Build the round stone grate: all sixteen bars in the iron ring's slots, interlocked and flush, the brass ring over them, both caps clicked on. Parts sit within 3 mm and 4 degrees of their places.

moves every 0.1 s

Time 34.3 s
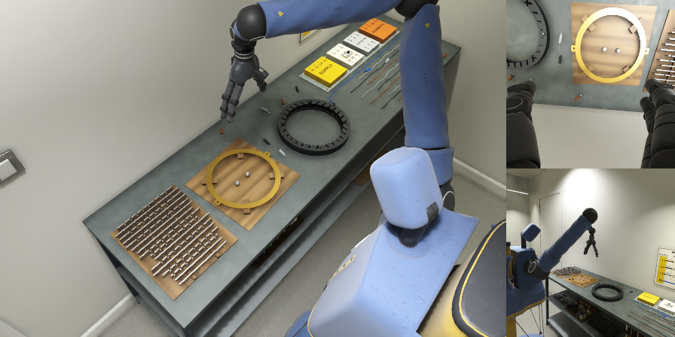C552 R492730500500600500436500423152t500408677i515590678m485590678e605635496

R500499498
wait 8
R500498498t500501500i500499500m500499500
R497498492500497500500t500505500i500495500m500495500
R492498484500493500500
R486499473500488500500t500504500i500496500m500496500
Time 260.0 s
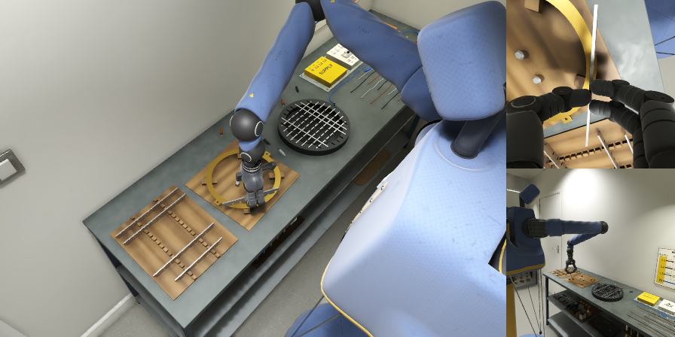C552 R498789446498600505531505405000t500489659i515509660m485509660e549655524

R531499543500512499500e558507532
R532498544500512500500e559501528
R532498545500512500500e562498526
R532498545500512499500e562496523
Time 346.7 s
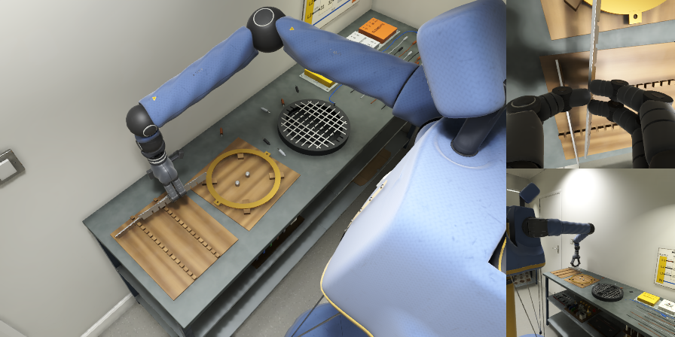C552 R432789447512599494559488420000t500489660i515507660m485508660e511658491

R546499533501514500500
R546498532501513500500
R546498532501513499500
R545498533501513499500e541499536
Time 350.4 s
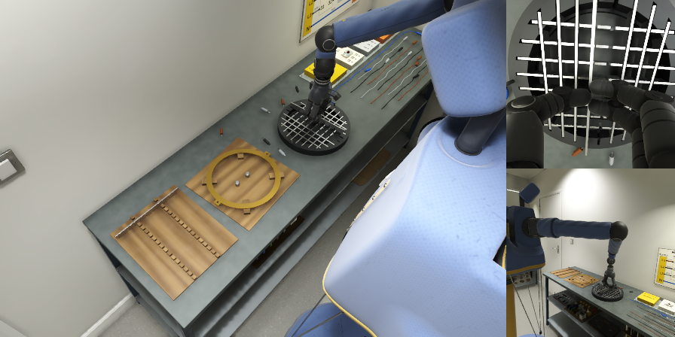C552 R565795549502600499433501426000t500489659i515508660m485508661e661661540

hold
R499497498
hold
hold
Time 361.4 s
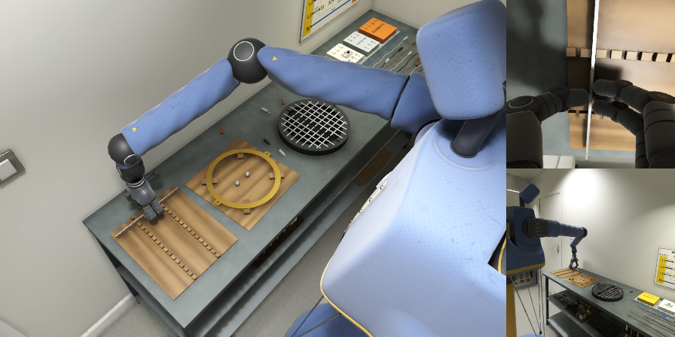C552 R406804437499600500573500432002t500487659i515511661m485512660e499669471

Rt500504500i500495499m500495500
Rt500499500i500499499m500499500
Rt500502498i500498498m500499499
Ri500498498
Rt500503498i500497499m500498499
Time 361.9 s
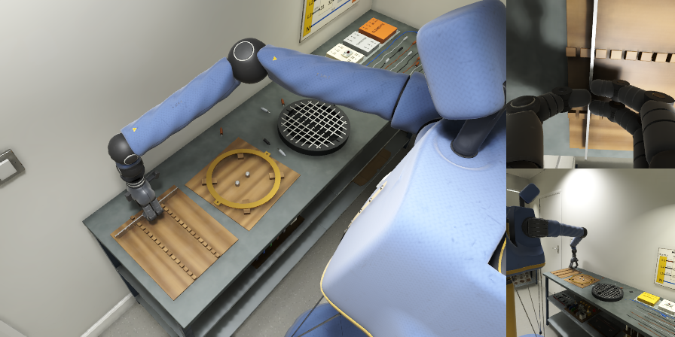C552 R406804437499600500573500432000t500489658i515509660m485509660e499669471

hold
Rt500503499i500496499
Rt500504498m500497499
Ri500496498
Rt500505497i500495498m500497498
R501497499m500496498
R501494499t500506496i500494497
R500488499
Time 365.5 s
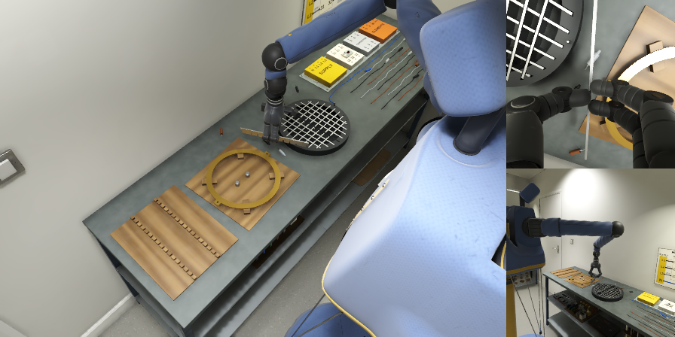C552 R521789516501600499467500406000t500489659i515508660m485508660e611657545

R547499530500514499500
R547498531501514500500e554501499
R547498531501514500500e553500497
R547498531500514499500e552501495
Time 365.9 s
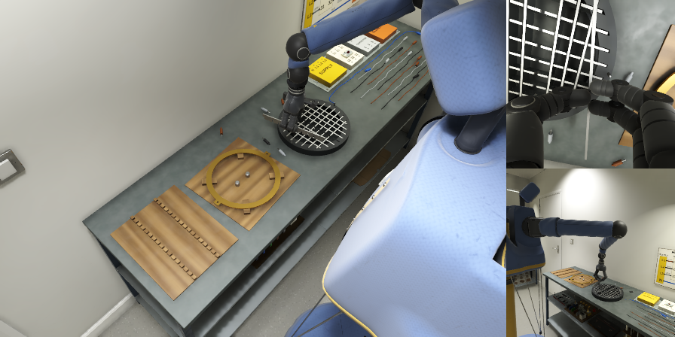C552 R541789530501600499449500414000t500489659i515508660m485508660e635658545

R547500531500513499500e550504494
R545504530500513499500e546507492
R540506527501512500500e539503492
R528515516501508499500e524509496
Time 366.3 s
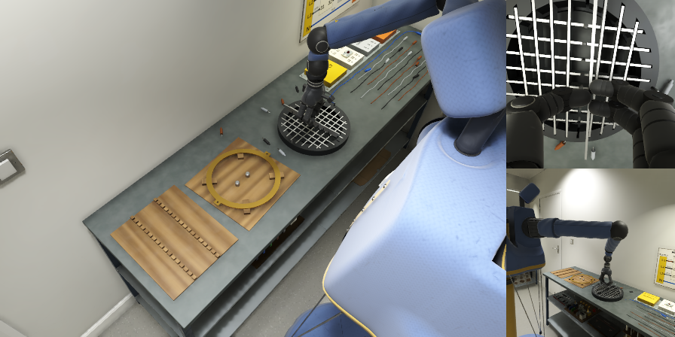C552 R559792542501600499434500425000t500489659i515508660m485508660e654659542

R513512509501504500500
R504509502
R501502499
R500498498
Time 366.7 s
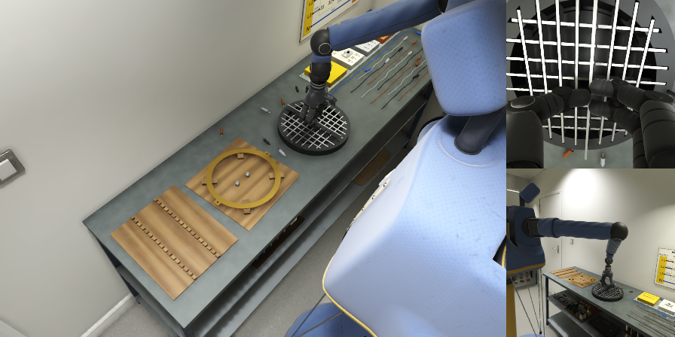C552 R561796544502600499433500426000t500489659i515508660m485508660e657661541

hold
hold
hold
R499498498
hold
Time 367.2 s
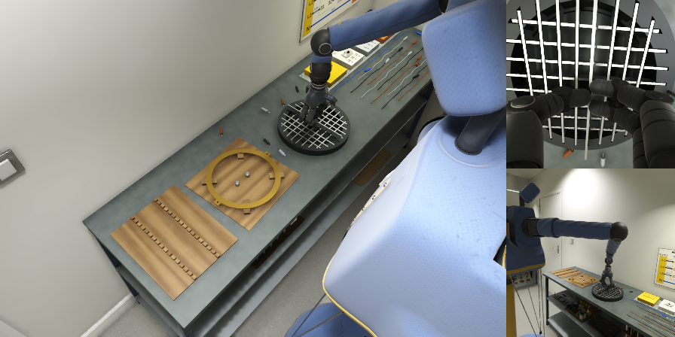C552 R561796544502600499433501426000t500489659i515508660m485508660e657661541

R499497498
hold
hold
hold
R500499498500500499500
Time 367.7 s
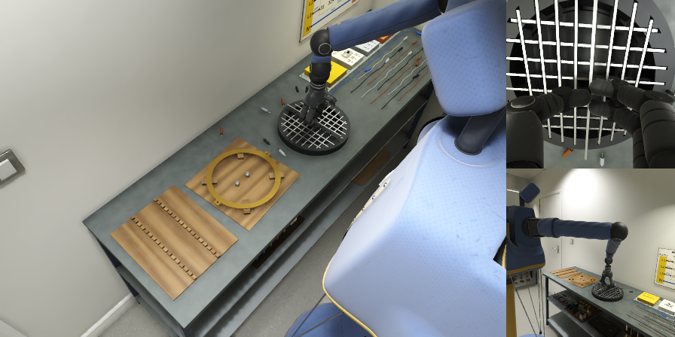C552 R561796544502600499433501426000t500489659i515508660m485508660e657661541

R499501498
R499502498
R500502499
R500502499
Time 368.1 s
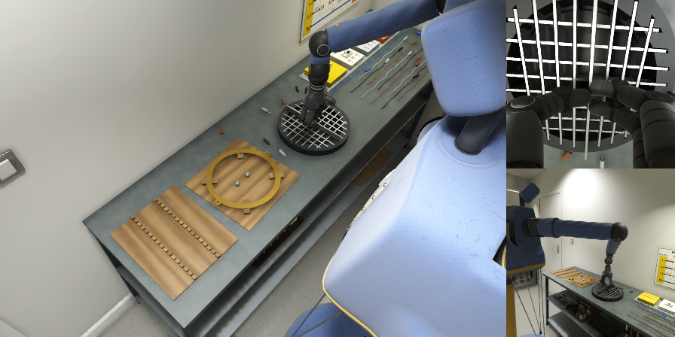C552 R561797544503600499433501426000t500489659i515508660m485508660e655662542

R499501500
R499501499501500501500
R500501498502500502500
hold
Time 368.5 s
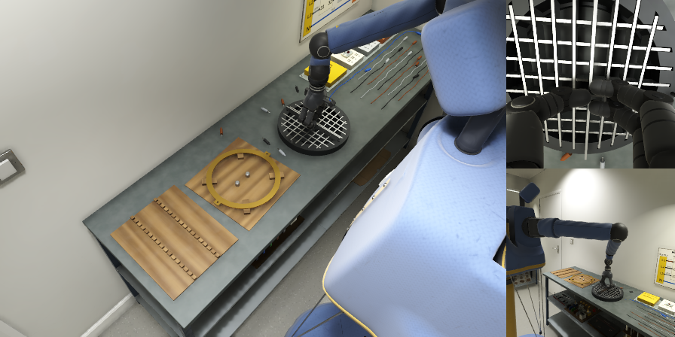C552 R560799544501600500433501426000t500489659i515508660m485508660e656662542

hold
R500498499
hold
hold
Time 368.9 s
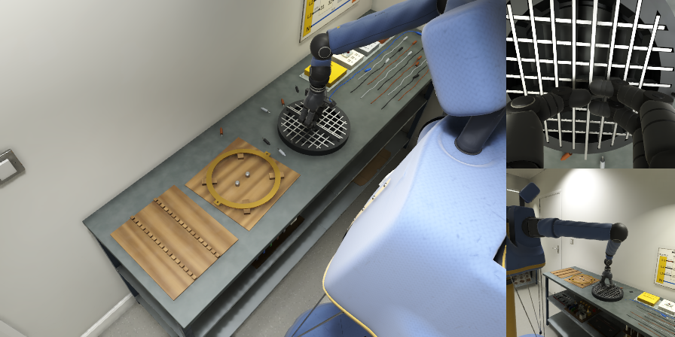C552 R561799544501600501433501426000t500489659i515508660m485508660e656663542

hold
R500502498
R500507499
R500509499
R500508499
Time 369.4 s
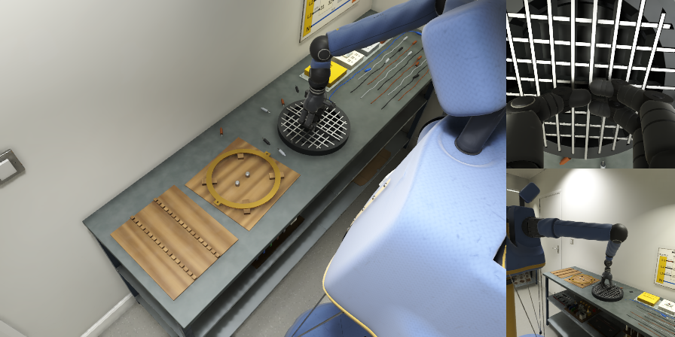C552 R561801544501600501433501426000t500489659i515508660m485508660e655664542

R500505498
R500501498500500501500
hold
R500500499500500500500
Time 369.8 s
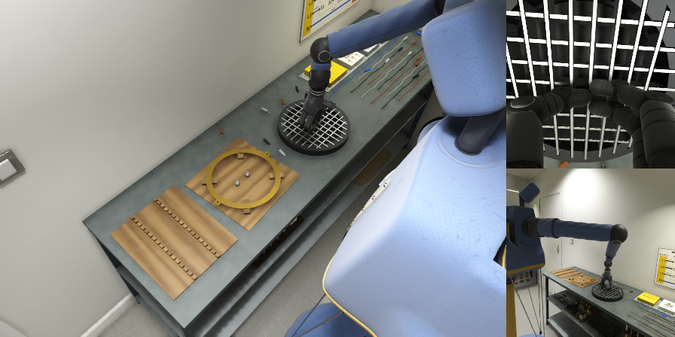C552 R560803544500600500433500426000t500488659i515508660m485508659e655665542

hold
Rt500508496i500493496m500496498
R500501498t500506497i500495497m500497499
Rt500502499i500498499m500499500
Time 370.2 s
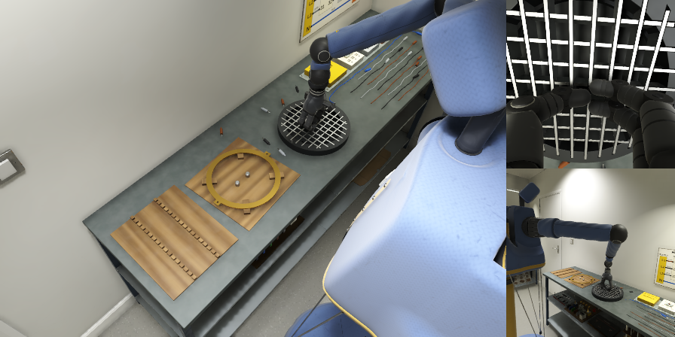C552 R560803544500600500433501426000t500488659i515508659m485508659e655665542

Rt500499499i500501500m500501500
Rt500498499i500503500m500503500
R501500499i500503501
hold
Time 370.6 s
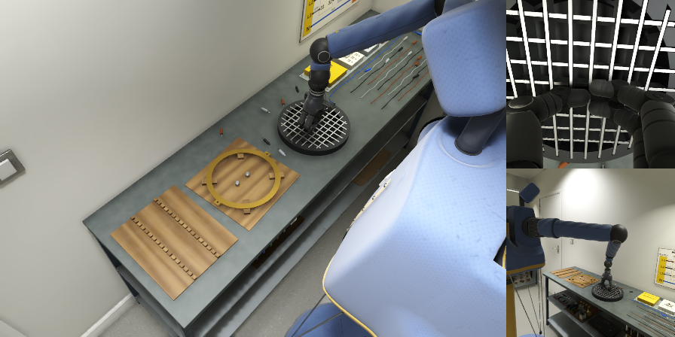C552 R560804544500600500433501426000t500487658i515508658m485508658e655665542

R500498498i500503502
R499490497i500503502m500503502
R496482495500498500500e499491501
R487476487500491500500i500502501
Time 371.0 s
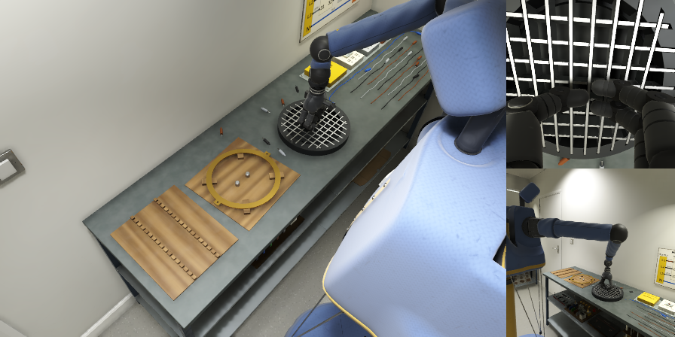C552 R560801543500600500433500425002t500486658i515511660m485511660e655663542

R478475478500485500500i500501500
R472480472500482500500
R471488470500481499500
R470495470500480499500e464497506
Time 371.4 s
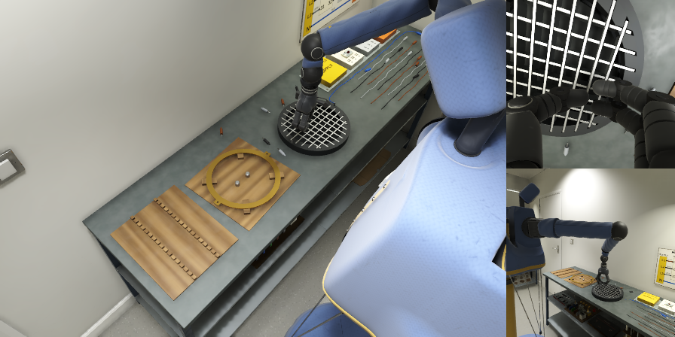C552 R549793533500600501453501412003t500486658i515512660m485512660e646660544

R470497470500480500500e464496505
R470498470500480500500
R471499470499480500500
R470499470499480500500
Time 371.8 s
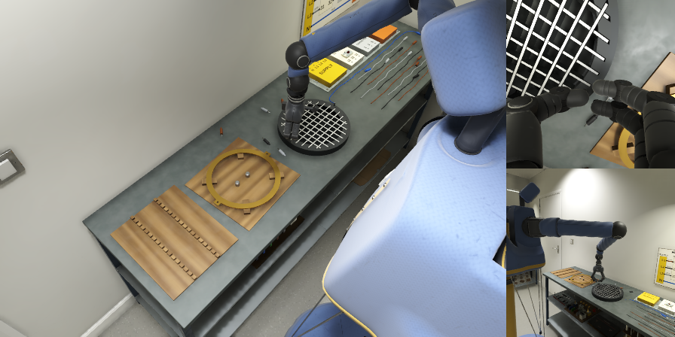C552 R537793521501600501481501402003t500486658i515512660m485512660e630659545

R470498471500480501500e463499501
R470498470500480501500e461498499
R470498470500480500500e461498498
R471500470500480500500e461501497
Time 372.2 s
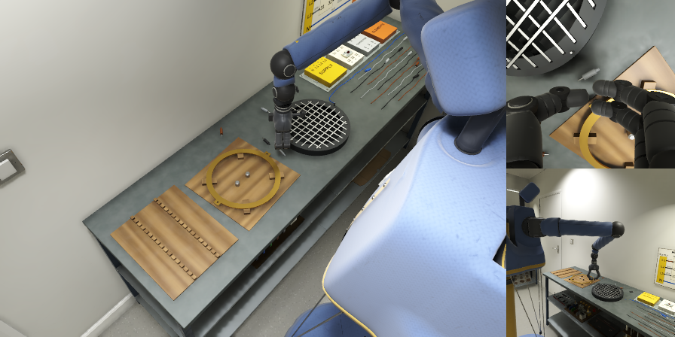C552 R524793509500600501510501400003t500486658i515512660m485512660e612658545

R470496472500480500500
R470497471499480500500
R471501469499480500500
R470498470500480501500
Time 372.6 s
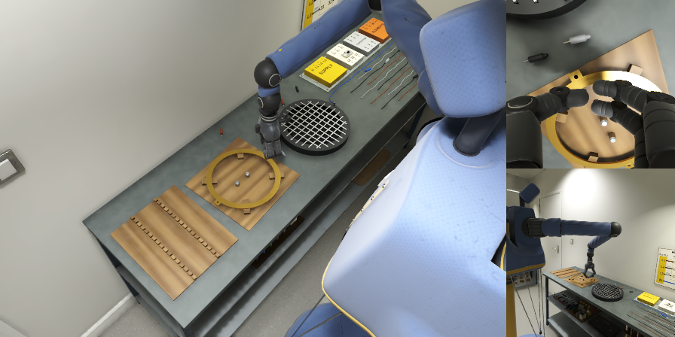C552 R511793497501600500538500408003t500486658i515512660m485512660e595658543

R470498471500481501500e460499490
R470499471500481500500
R470500471500480500500
R471502471500480501500
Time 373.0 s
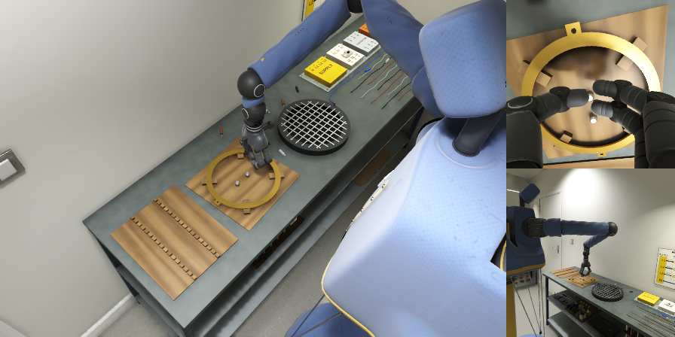C552 R499793485501600500563500422003t500486658i515512660m485512660e578657538

R473505473500482501500
R479507479500487500500e473504490
R486508485500491500500e480503492
R493504492e492503497
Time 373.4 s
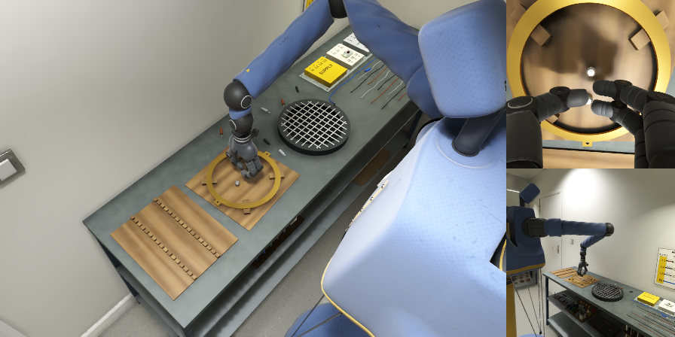C552 R489796476501600500578500437003t500486658i515512660m485512660e565658533

hold
hold
hold
R500499499t500500501i500501501m500501501
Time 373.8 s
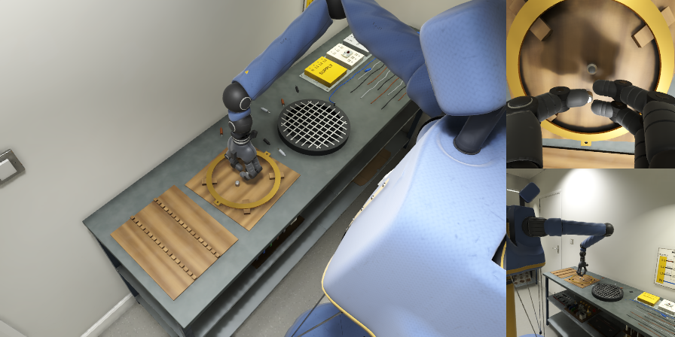C552 R489797476500600500578500438003t500486658i515512660m485512660e565659533

Rt500487509i500514508m500514508
Rt500452517i500545518m500545518
Rt500421510i500580511m500580511
Rt500417495i500589494m500590494
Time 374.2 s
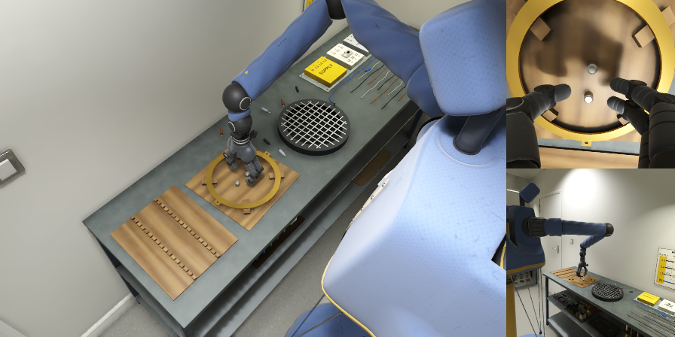C552 R489797476500600500578500437083t500446675i515551678m485551678e565659533

Rt500439484i500564485
Ri500535484m500535484
Rt500487492i500514491m500513491
Rt500495496
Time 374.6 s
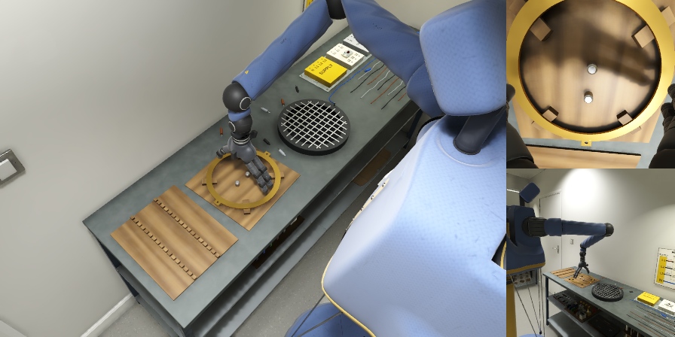C552 R489797476500600500578500437152t500385660i515616662m485616662e565659533

Rt500496497
R500499499500499500500t500504505i500496502m500496502
R501501501t500510509i500487508m500487508
R502503502500499501500t500513511i500487509m500487509
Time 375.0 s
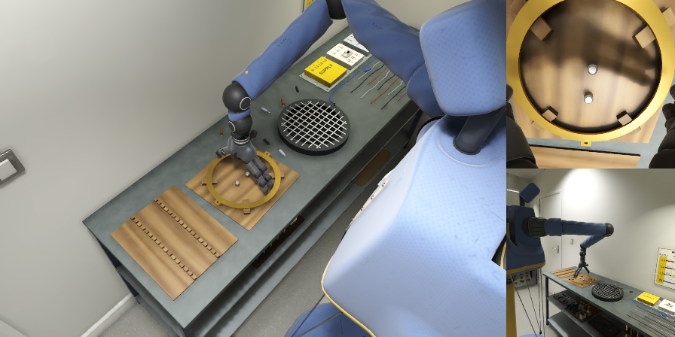C552 R489797476500600500579500438152t500386662i515614663m485614663e565659533

R502506502t500508506i500489508m500488508
R501507500t500506504m500494504
R500509499i500497501m500498501
R500511498t500508505i500494503m500495503
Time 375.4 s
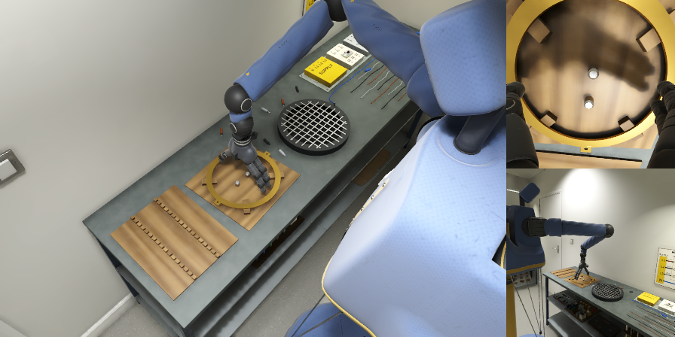C552 R489800477499600500579501439152t500396669i515603670m485603670e566661533

R500512499t500502501i500497502m500499501
R500512499t500505502i500494503m500495502
R500510499t500497499i500501500m500501500
R501509498m500501500
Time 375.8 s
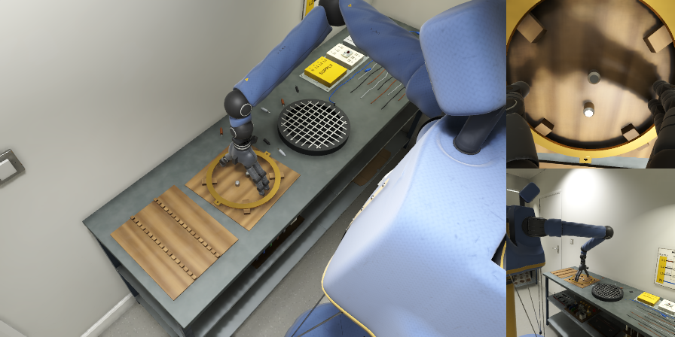C552 R489806477499600500579501439152t500400671i515598673m485599672e565665533

R501506499
R500503499
R500502499t500501500
hold
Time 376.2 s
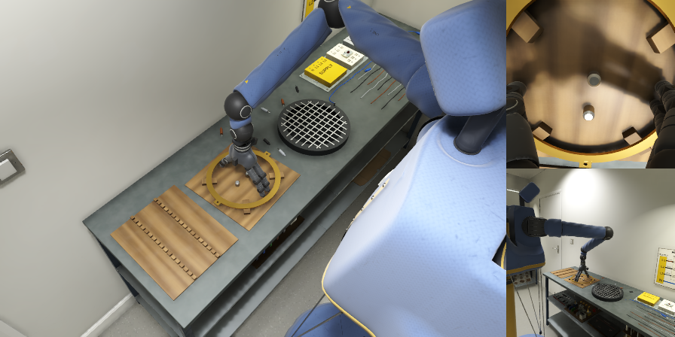C552 R489807477499600500579500439152t500396670i515602671m485602671e565666533

hold
Rm500499500
Rt500497498i500507496m500507496
Rt500491493i500515491m500514491
Rt500490492i500514491m500514491
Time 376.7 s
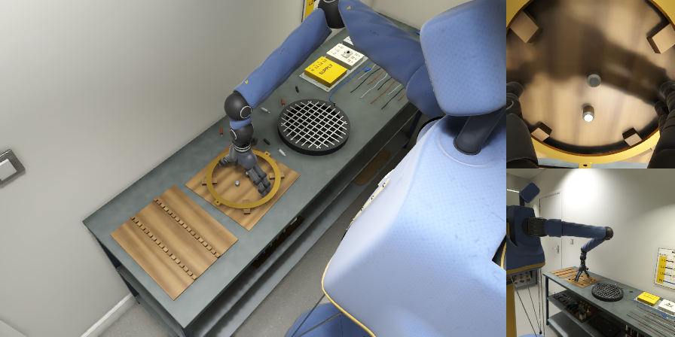C552 R489808477499600500579501439152t500391666i515611666m485611666e565667533

Rt500490491i500514490m500514490
Rt500490490i500513490m500512491
Rt500488490i500512491
Rt500487490
Rt500488493
Rt500491495
Rt500494498
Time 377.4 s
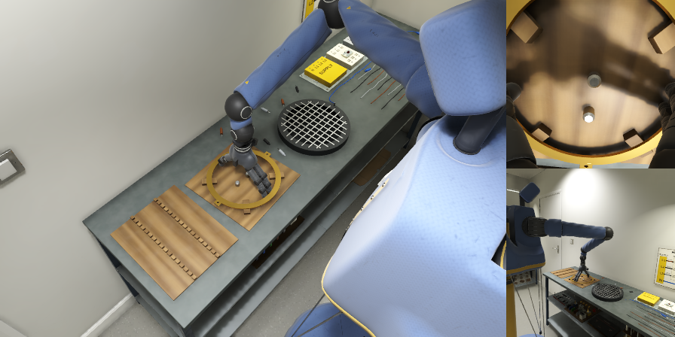C552 R489808477499600500579501439152t500392664i515612665m485612665e565667533

hold
hold
hold
R501500498
R500501498
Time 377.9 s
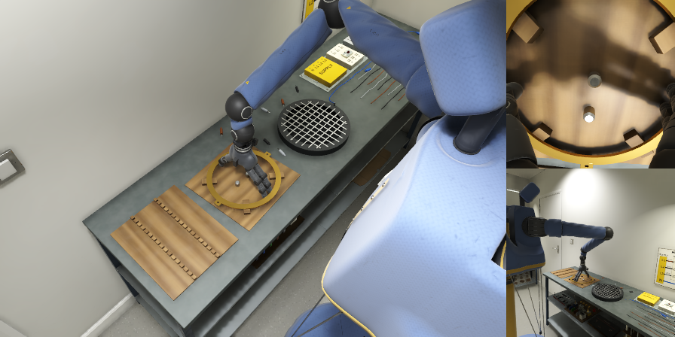C552 R489808477498600501579502439152t500394666i515614664m485614664e565667533

hold
hold
R501499498
R501497498
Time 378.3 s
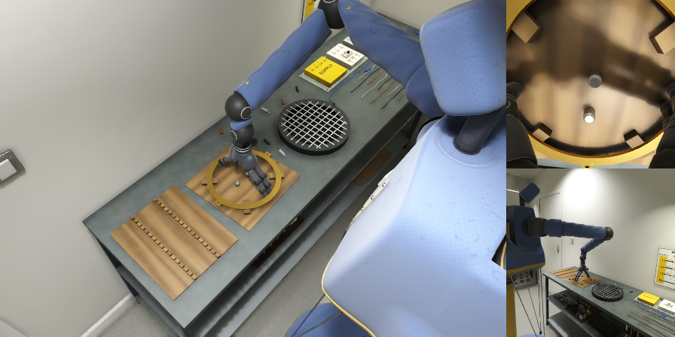C552 R489808477498600501579502438152t500394666i515614664m485614664e565667533

R500495499
R500492499
R500490499i500505496m500506496
R500489499t500489493i500508494
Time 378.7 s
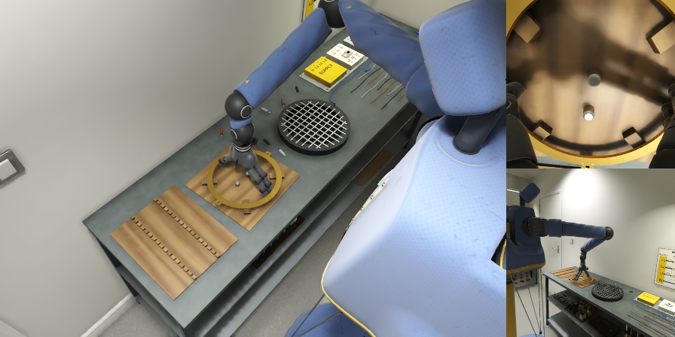C552 R489807477499600500579501439152t500395667i515615663m485615663e565666533

R500489499t500485490i500510492m500507495
R500489499t500483488i500510493m500509493
R500488498t500482487i500510492m500511492e500492500
R500489498t500482487e500493500
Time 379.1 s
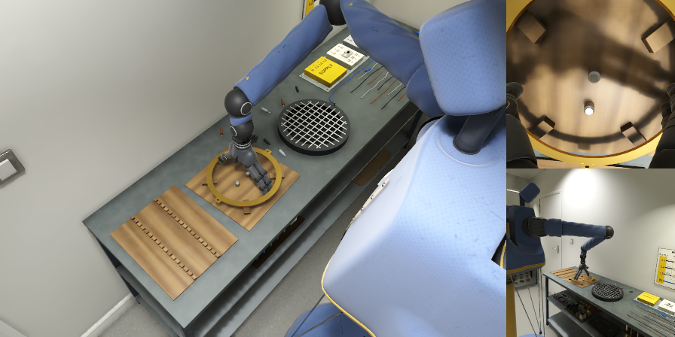C552 R489803477499600500579501439152t500393666i515614665m485614664e566664533

R500492499e500496500
Re502500501
hold
hold
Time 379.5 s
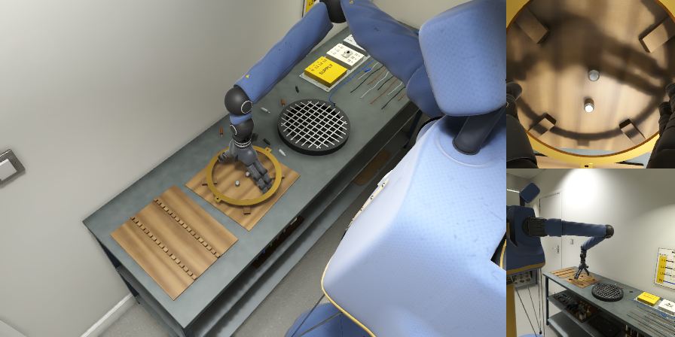C552 R489802477499600500579501439152t500392666i515613665m485613666e566662533

hold
hold
R501492500
R503488501
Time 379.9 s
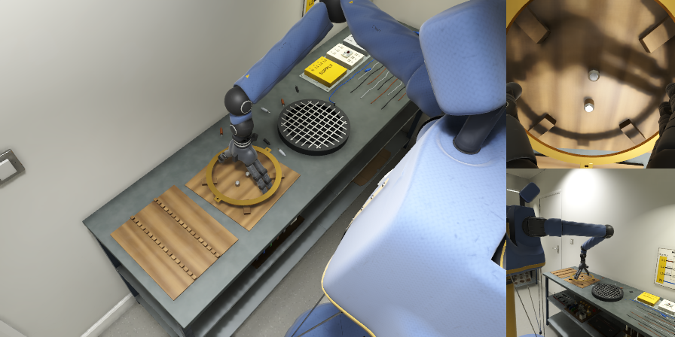C552 R490802477499600500579501439152t500392666i515613665m485613666e566662534

R507486505
R512487509
R516487513500501500500
R518489515
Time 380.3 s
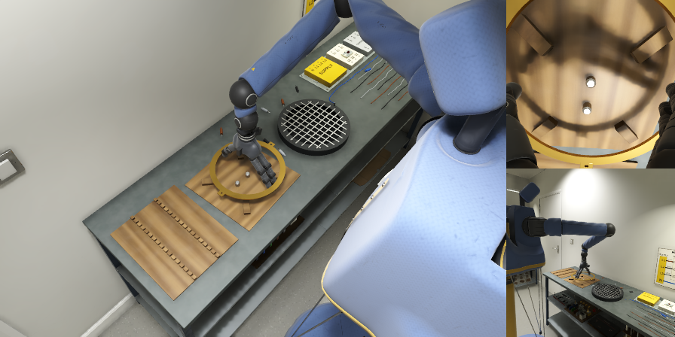C552 R494797481499600500579501438152t500392666i515613665m485613666e572659536

R519491516
R519493517
R519494517
R519496517500501499500e524495507
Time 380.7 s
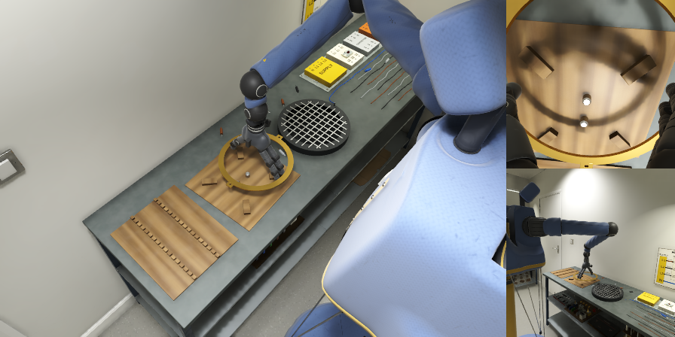C552 R502795489499600500578501438152t500392666i515613665m485613666e583657540

R520497517e523495506
R519497517
R519496517500501500500
R520497516
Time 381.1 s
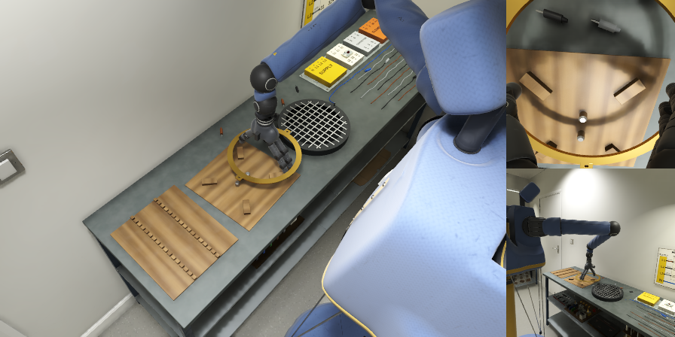C552 R510795497499600500578501437152t500392666i515613665m485613666e593656542

R520497517
R519497517e525497504
R519497517501501499500
R519496517
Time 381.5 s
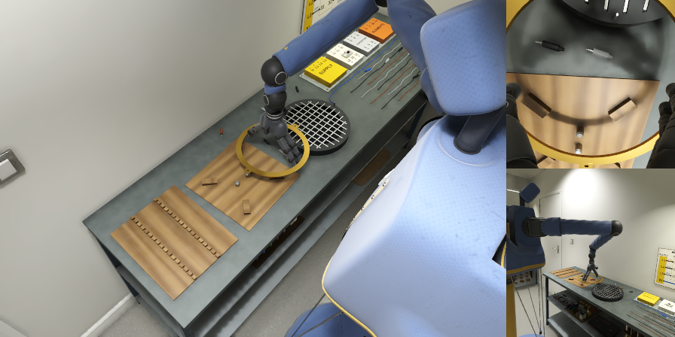C552 R518795505500600500577501437152t500392666i515613665m485613666e603655544

R519496517500501500500
R520497517500501500500
R520497517e526499502
R519497517
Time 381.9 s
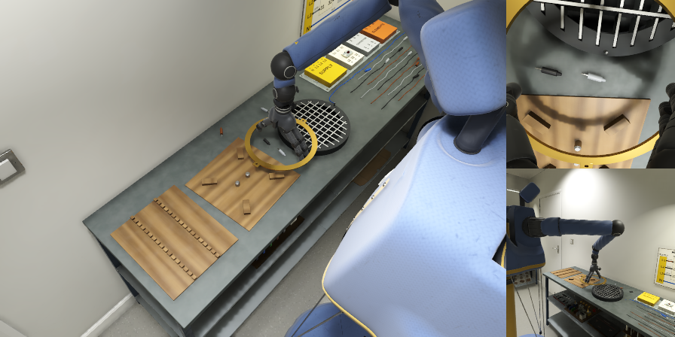C552 R526795512500600500577500436152t500392666i515613665m485613666e614655545

R519497517500501500500
R519497517
R519496517
R519496517
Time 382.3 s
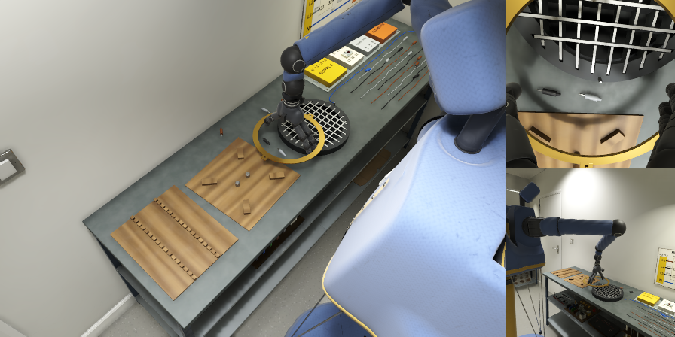C552 R533795519500600500576500436152t500392666i515613665m485613666e625655545

R520497517501501500500e532512499
R520497517
R520498517
R519497517500501500500
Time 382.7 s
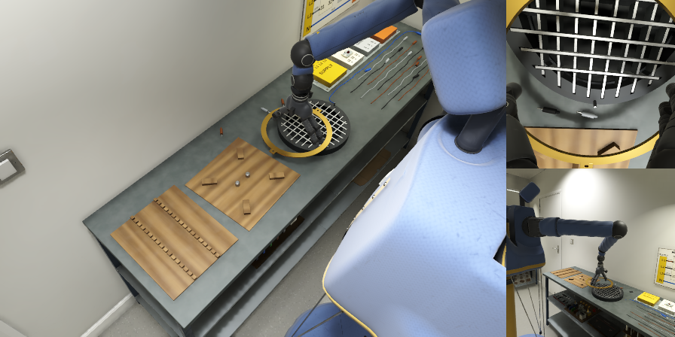C552 R543795528499600501576501435152t500392666i515613665m485613666e637658545

R519497517
R519496517
R519497517
R520498517500501499500
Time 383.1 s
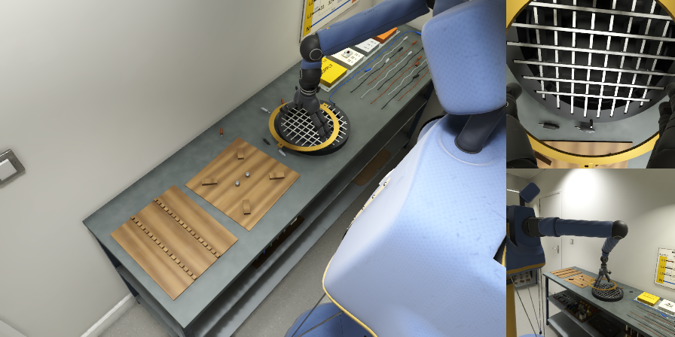C552 R551795536500600500576501435152t500392666i515613665m485613666e647658543

R519499517
R519500516
R517501515501501500500
R515502513
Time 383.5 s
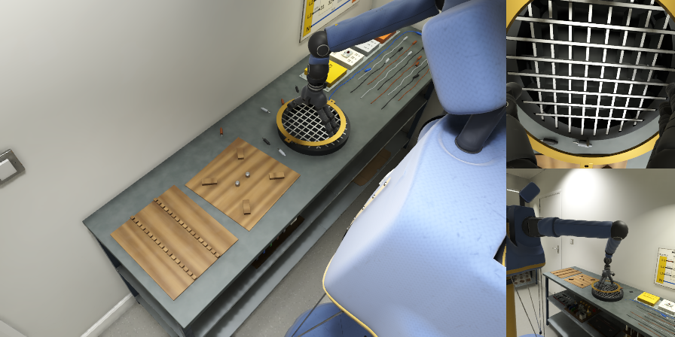C552 R559796543500600500575500434152t500392666i515613665m485613666e654659542

R511502509
R507502506
R503500503
R501498500
